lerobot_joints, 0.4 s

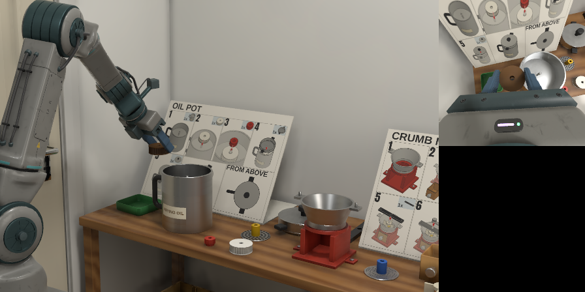R joints 14 17 28 108 -55 30 -113, 644 37 202, 63 -17 -76, -25 -97 1, 52. Torso joints 444. Camera -786 -906 618, 86 46 -24, 48 -88 1
{"j1.pos": 14.3, "j2.pos": 16.9, "j3.pos": 28.4, "j4.pos": 107.9, "j5.pos": -55.1, "j6.pos": 29.8, "j7.pos": -112.7, "grip.pos": 48, "t1.pos": 444.2}

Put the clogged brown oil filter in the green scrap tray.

{"j1.pos": 2.0, "j2.pos": 22.7, "j3.pos": 26.1, "j4.pos": 106.3, "j5.pos": -65.2, "j6.pos": 33.2, "j7.pos": -97.7, "grip.pos": 39, "t1.pos": 444.2}
